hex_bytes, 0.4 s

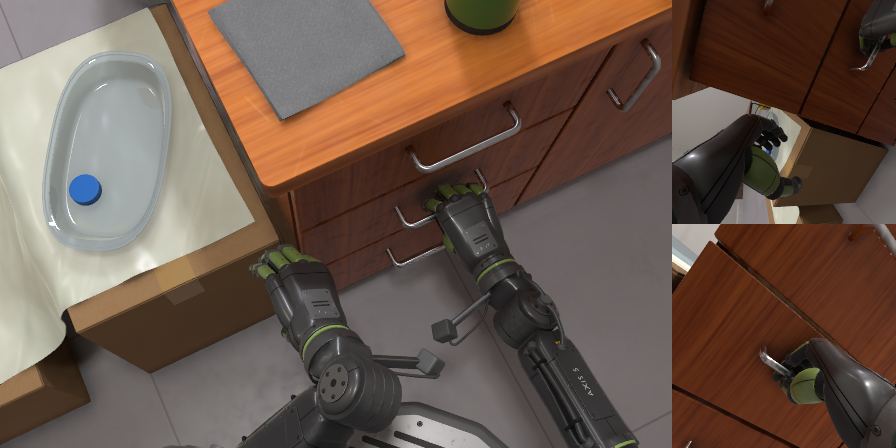R 135 1091 376, -27 77 58, -33 -64 69, 0, tips 15 51 120, 25 51 125, 3 48 123, -12 44 120, -27 56 109. L -65 948 208, -45 89 11, 9 17 -98, 57, tips 15 -11 124, 21 -83 125, 4 -83 125, -12 -83 122, -28 -85 109. Camera 1485, -1 95 31, 100 1 0

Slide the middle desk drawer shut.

7FA7F27F9800800800C7F7D567A87A8248F78417F78BD81F8068A480B7FF84680D8028047FD80080080066E800800800800800800800800800800800800800800800
